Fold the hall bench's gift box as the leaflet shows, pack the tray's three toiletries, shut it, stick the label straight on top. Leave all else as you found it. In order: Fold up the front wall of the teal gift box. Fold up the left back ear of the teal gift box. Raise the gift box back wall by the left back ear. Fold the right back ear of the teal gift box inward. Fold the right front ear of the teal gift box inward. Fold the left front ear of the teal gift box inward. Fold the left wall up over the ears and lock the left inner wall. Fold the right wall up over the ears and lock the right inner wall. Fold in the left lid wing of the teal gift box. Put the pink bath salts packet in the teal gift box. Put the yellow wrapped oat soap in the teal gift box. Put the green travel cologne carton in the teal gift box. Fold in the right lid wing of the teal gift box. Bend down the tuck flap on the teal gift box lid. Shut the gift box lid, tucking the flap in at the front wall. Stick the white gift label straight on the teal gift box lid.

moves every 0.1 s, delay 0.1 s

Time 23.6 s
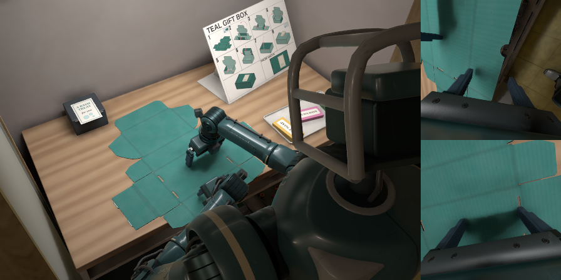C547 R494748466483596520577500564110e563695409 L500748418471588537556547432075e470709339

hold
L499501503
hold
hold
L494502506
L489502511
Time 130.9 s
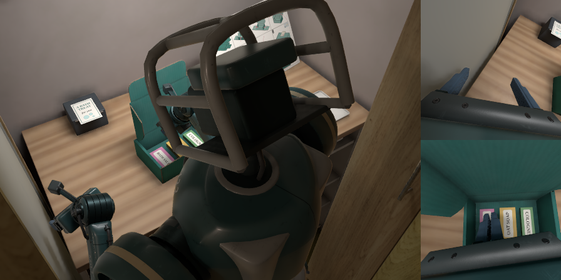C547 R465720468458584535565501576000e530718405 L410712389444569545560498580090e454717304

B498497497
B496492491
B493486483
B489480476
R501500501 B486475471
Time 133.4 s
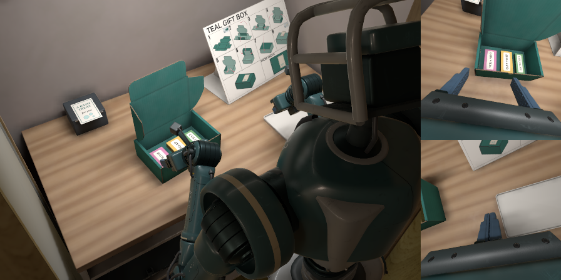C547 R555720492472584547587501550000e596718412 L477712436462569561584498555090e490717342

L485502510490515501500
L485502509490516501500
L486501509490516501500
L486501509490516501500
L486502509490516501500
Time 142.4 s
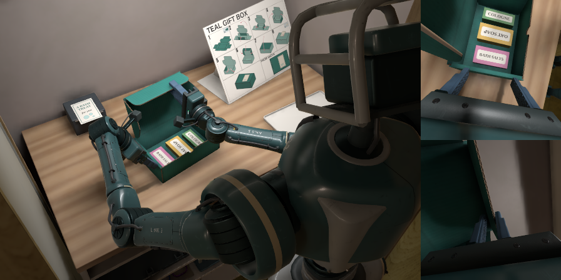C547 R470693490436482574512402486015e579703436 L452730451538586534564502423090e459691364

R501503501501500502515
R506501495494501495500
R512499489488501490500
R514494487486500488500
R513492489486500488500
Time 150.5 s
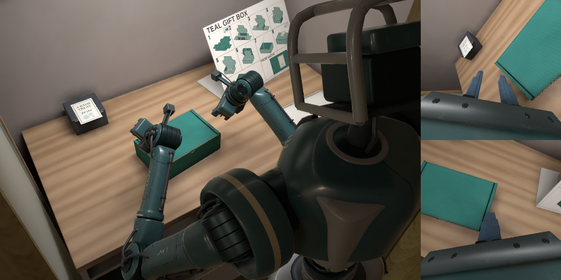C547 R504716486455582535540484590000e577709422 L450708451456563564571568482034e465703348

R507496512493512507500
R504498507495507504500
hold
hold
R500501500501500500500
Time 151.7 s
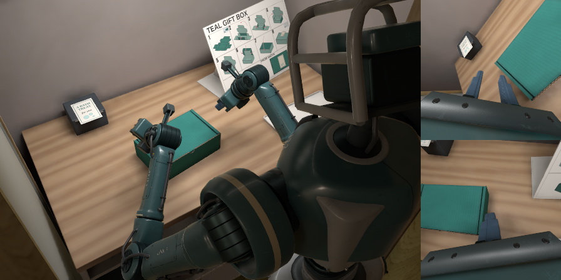C547 R507714490453582534556497583000e575708422 L450708451456563564571568482034e465703348

hold
R500500500
hold
B501503496
B504509485
B508517471
B511523460
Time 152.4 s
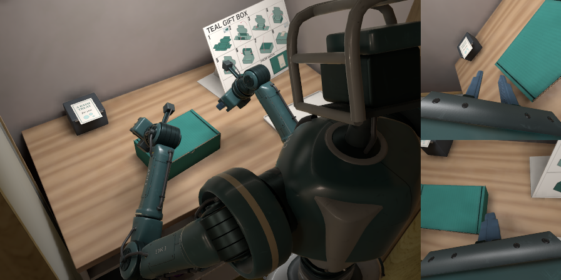C547 R508714491454581535557497582000e574708421 L450708453457563565570568480034e463703350

B512524458
B510521464
B506513477
B502505491
hold
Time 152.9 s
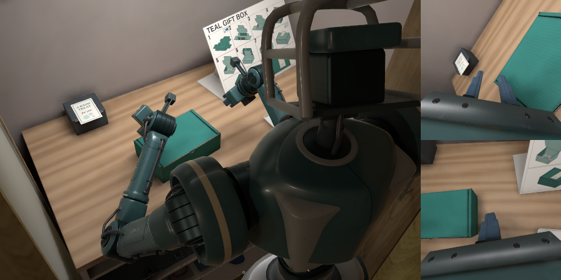C547 R514714496459582541567497574000e571708419 L451708467466563570567568471034e451703362

hold
hold
hold
hold
hold
L495500503501499501500
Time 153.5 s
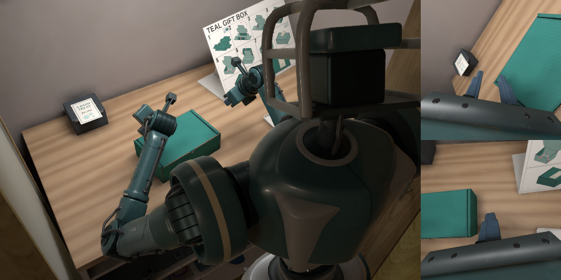C547 R515714496459582541567497574000e571708419 L452708467466563570567568471034e451703362

L486499508503497503500
L475498514506494505500e504501504
L463498518508492507500e507503506
L455499519508491510500e507502507
L449500519508490514500e507502509
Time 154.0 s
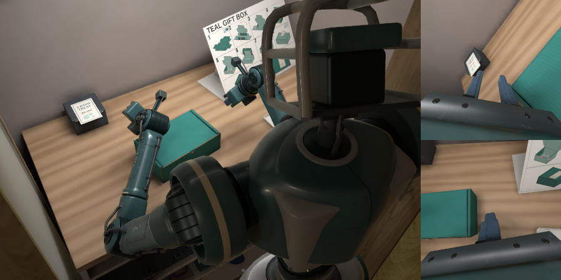C547 R515714496459582541567497574000e571708419 L438707473454553571563576484034e452703364

L447502518508491516500e509502510
L449506515506494518500e510502509
L455509512503496519500e510502510
L463514510500499518500e510502510
L472519509498502516500e510501510
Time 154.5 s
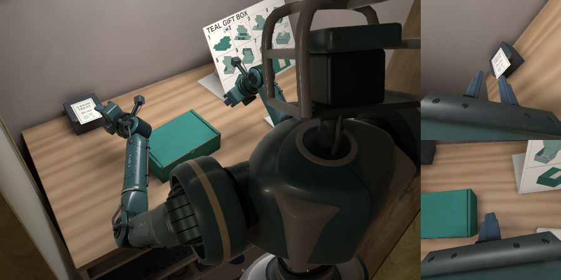C547 R515714496459582541568497574000e571708419 L412710481432528568537593499034e457704369

L481524508496504514500e509501509
L488526506494505512500e508501508
L494525505494506509500e507501506
L498520504495505506500e505500505
L500514502496504504500e503500503
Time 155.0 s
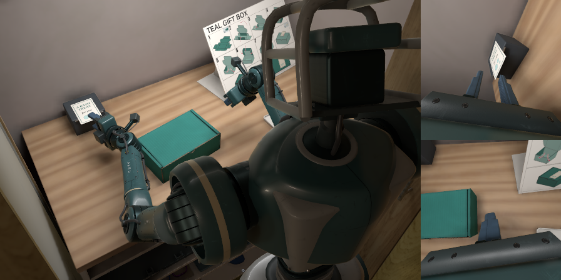C547 R515714496459582541568497574000e571708419 L404723485433519572515598488034e461704374

L500506501
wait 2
L500500500
hold
L498502505
L493505515
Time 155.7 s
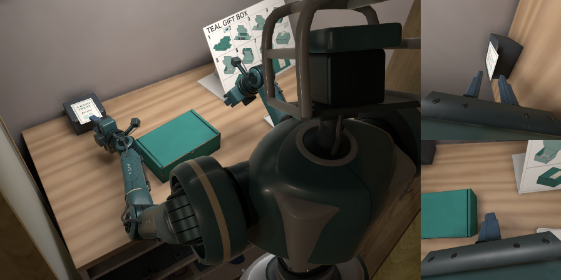C547 R515714496459582541567497574000e571708419 L404726486434519573512598485034e462704375

L490507520
L489506519
L492504513499500500466
L495501506
hold
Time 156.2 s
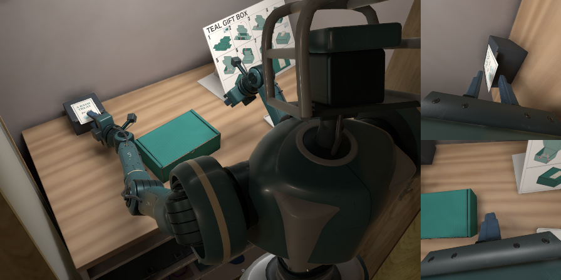C547 R515714496459582541568497574000e571708419 L399729494434519573512598485032e462695388

hold
hold
hold
hold
hold
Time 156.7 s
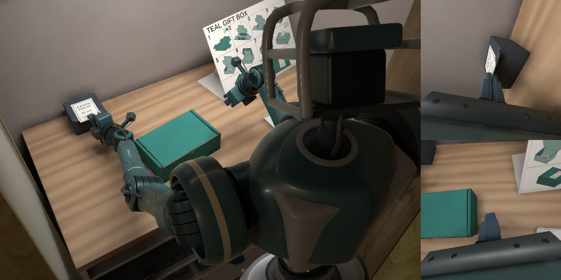C547 R515714496459582541567497574000e571708419 L399728495434519573512598485000e462694389

L501499500
L502490499
L502480499
L503476497
L502471497
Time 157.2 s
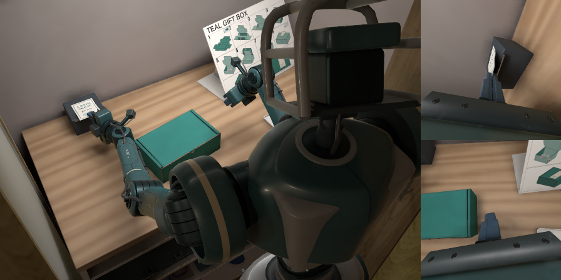C547 R514714496459582541567497574000e571708419 L399725495434520573512598484000e462696386

L502470496
L502476497
L501488499
L500498500
hold
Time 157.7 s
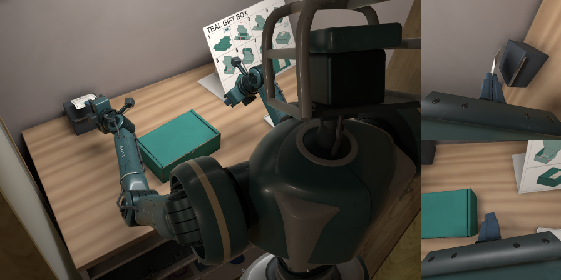C547 R515714496459582541567497574000e571708419 L400711493434520573512598484000e460699382

hold
L502500500
L510501501
L523503502500499500500e506505498
L537505502500498500500e509507497
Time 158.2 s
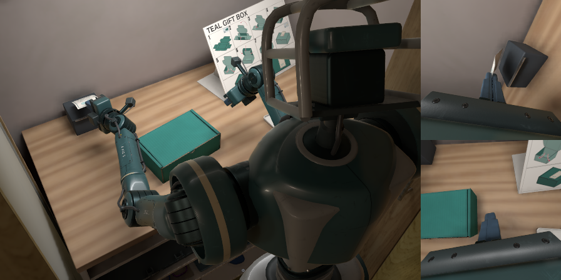C547 R515714496459582541567497574000e571708419 L401711493434519573512598485000e461699381

L549504501500498500500e512510496
L561504498500497500500e515511495
L569503493500497500500e516511494
L574501486500497501500e517511493
L577500480500496501500e518511493
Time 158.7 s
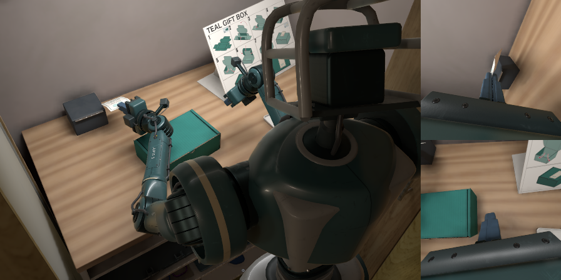C547 R515714496459582541567497574000e571708419 L427713493431520570513598485000e468704379

L576499474500496500500e518510494
L572498470500497500500e517509494
L565496467500497501500e515507495
L555496467500497500500e514506496
L544496470500497500500e512505496
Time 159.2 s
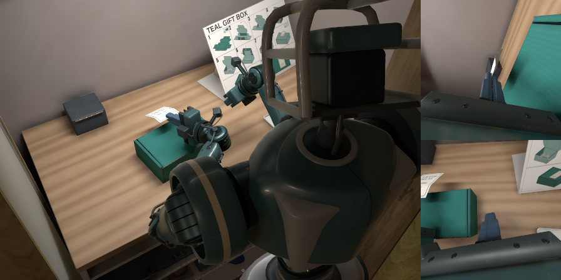C547 R515714496459582541567497574000e571708419 L471712477427520565514598486000e477710375

L531498476e508503498
L519498485e505501499
L508499493500499500500
hold
hold
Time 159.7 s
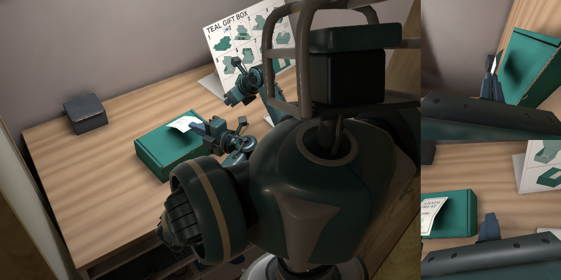C547 R515714496459582541567497574000e571708419 L486711466425520563515598487000e481711374

hold
hold
hold
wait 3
R478502494498493500500 L499512499
R456505488495485499500e488488514 L498524497
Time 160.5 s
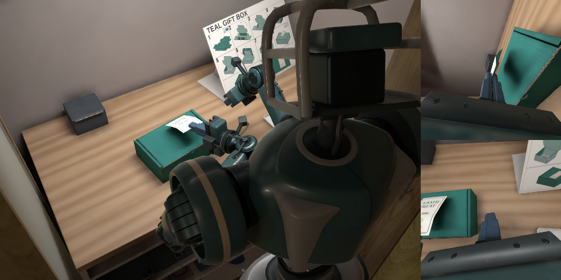C547 R514714496459582540567497574000e571708419 L486711467425520563515598487000e481711374

R448506486494483499500e488484520 L497526498
R449505486494483499500e485481519 L498522499500501501500
R449505485494482499500e484477521 L499518500
R449505484494482499500e482473521 L499515500500500500500
R449505485494483499500e480467521 L500509501
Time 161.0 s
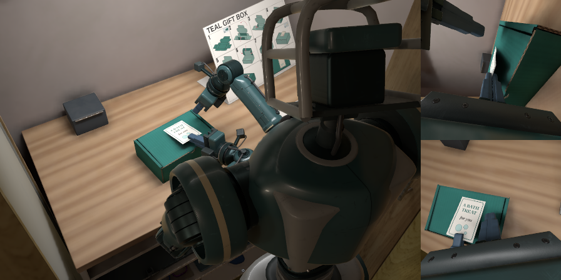C547 R486718488452586516539505592000e563699428 L485724466425519563514598487000e481713371

R453506486495484500500e479464520
R472516491497490500500e489478512 L500499500
R491527497e499496503
R500525500
R500517500
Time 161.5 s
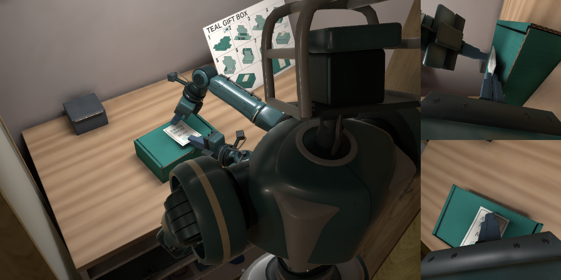C547 R470725483451587502522510597000e556686436 L485725466425519563514598487000e482713371

R500512500
R501513500
R501514501
R501514501499500499500 L501500500500500500513
L501498500
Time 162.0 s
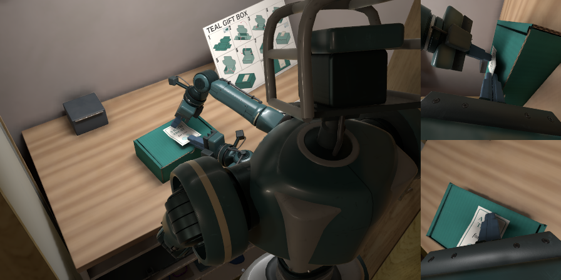C547 R470728483450586502522510597000e556687435 L485725466425519563514598487000e482713371

L501497500
L500498501
L500500500
L506498495
R502512500 L514497489
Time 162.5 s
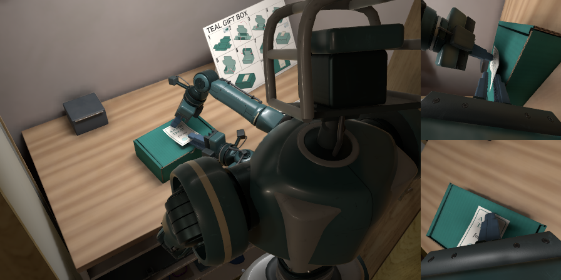C547 R470728483449586502522510597000e556687435 L486724465425519563514598487013e482713371

R502503500 L517495486
R504494497 L514494484
R513492486 L502487478
R521495475 L489480471
R516505480 L480477469e473500479
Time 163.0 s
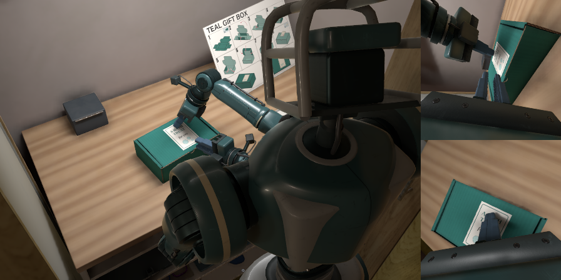C547 R472727481451587501522511597000e558690434 L491720457425519563514598487013e483715366

R505511493 L476478472
R500514500 L483486484499500500500
R500514500
R502515499
R502513499
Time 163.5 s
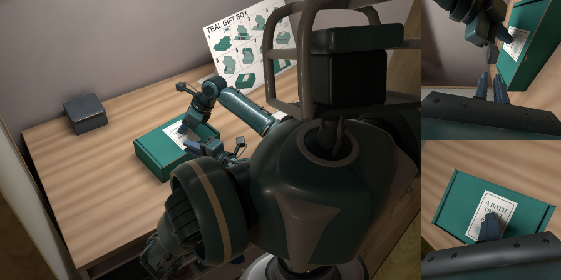C547 R476729476449586503522510597000e563696430 L483710445425520563514598486013e473715358

R502503499
R504493497 L499501501
R513491486
R521494475
R516505480
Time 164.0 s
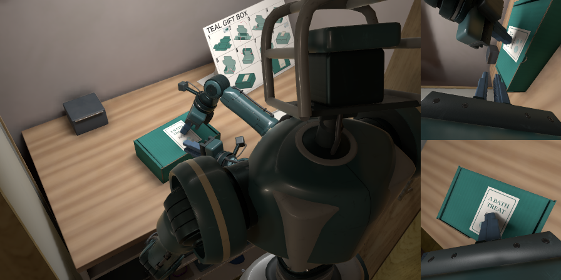C547 R480726472451587501522511597000e564699429 L483711445425520563514598486013e473715358

R505511493
R500514500
R500514500
R502514499
R502512499
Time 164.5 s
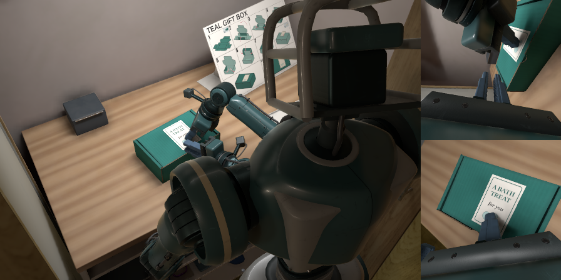C547 R482729468449586502522510597000e569703425 L483710445425519563514598486013e473715358

R502501499
R503489500499500498540
R506478502501502499540
R514474503503505500540 L500499500501500500540
R526479505505510501540 L500499500500500500540
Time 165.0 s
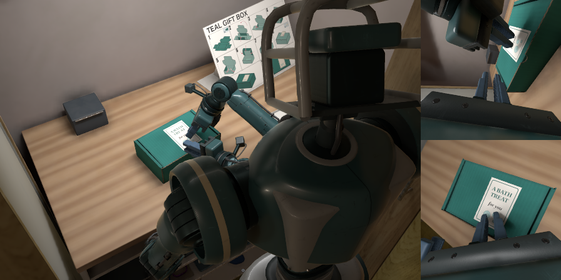C547 R485723469451587504524509597017e569703426 L483711445425520563514598486013e473715358

R536485507506513501538 L500500500500500500540
R540487508507514501500 L500500500500500500535
R541487509507514500500
R541487509507514500500
R538488508507513501500e520510490
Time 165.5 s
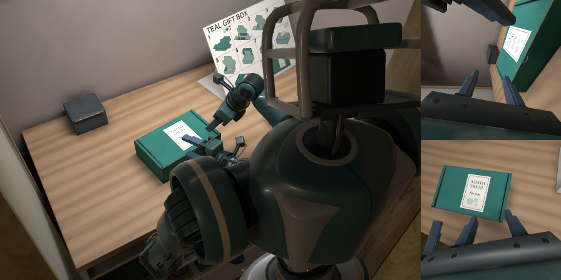C547 R502715472452584524545500590058e581709423 L483711445425520563514598486052e473715358

R523493505504508501500
R507498501501503500500
L500500500
hold
hold
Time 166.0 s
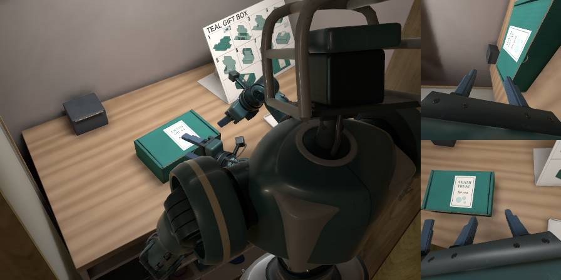C547 R513712475455582536556495583060e587712420 L483711445425520563514598486060e473715358

hold
hold
hold
hold
hold
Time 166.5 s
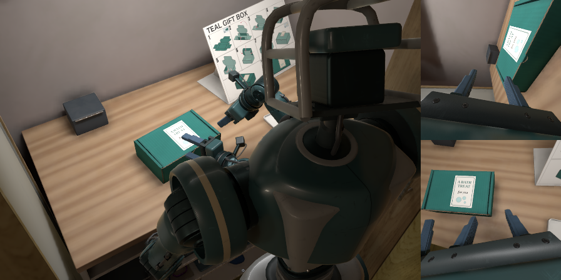C547 R513712475455582535556495583060e586712420 L483711445425520563514598486060e473715358

hold
hold
hold
hold
hold
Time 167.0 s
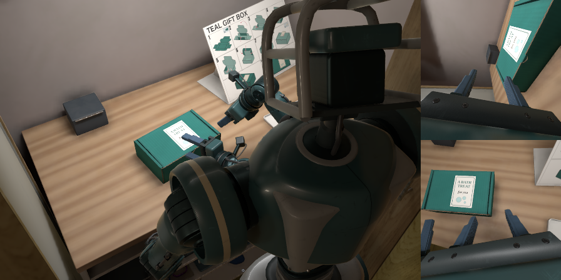C547 R513712475455582535556495583060e586712420 L483711445425520563514598486060e473715358

done
